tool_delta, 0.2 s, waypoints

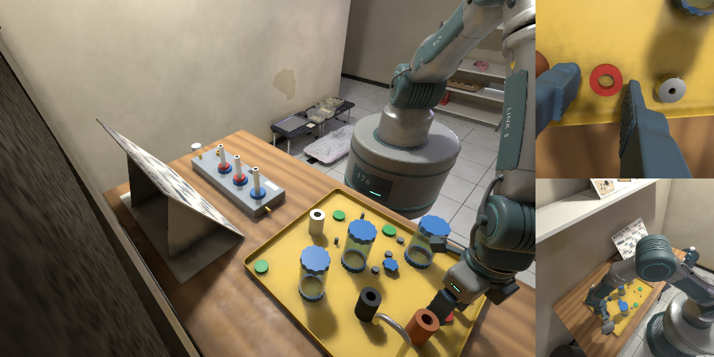R 347 532 242, 8 100 4, 91 -9 41, 45. Base. Camera 569, -3 64 77, 100 4 0

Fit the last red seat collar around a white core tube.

R502499500 B500500500
